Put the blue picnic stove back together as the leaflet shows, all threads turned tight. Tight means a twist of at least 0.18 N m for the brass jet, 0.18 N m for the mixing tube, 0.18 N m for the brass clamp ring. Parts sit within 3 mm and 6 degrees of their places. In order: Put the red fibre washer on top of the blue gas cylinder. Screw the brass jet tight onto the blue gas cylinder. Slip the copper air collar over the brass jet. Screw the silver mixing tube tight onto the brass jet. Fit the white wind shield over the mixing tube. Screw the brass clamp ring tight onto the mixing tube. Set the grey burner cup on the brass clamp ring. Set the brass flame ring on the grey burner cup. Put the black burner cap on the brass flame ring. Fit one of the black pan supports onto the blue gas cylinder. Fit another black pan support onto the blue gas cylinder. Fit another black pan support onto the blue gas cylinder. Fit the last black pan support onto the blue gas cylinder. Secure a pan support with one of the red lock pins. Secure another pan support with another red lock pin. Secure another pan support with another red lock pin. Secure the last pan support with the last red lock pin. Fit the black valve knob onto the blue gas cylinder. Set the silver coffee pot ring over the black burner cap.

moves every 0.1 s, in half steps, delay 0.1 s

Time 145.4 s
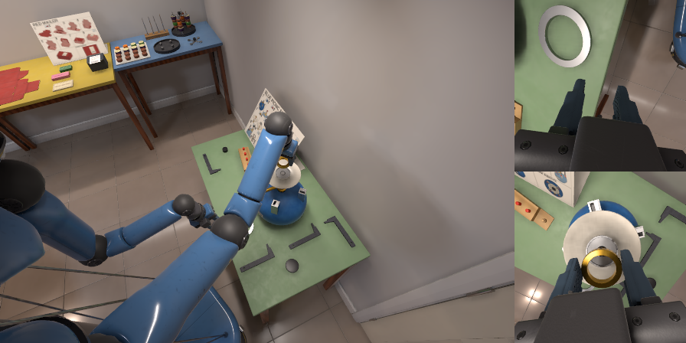C554 R513670388513596524589500453050e471646309 L439736357527596513414530458038e353690315

hold
hold
hold
hold
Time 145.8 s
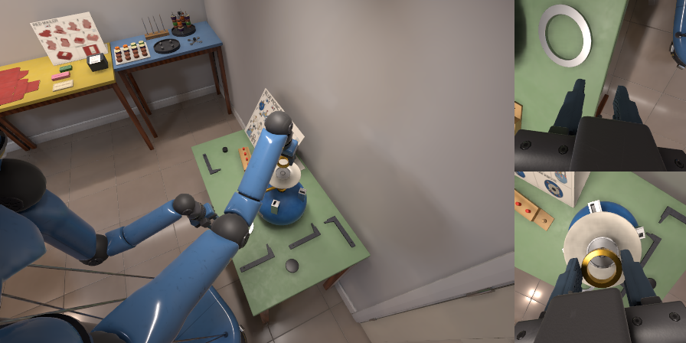C554 R513670388513596524589499453050e471646309 L439736357527596513414530458038e353690315

hold
hold
R500510500
R500522500499500502500
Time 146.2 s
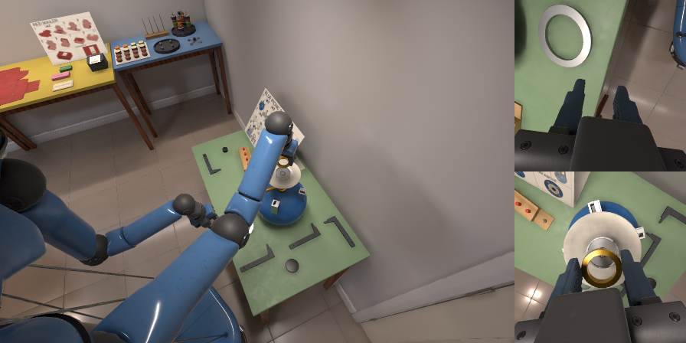C554 R513670388513596524589499453050e471646309 L439737357527596513414529458038e353690315

R501536502
R503544505500500500500
R501538504501500498500
R499526502
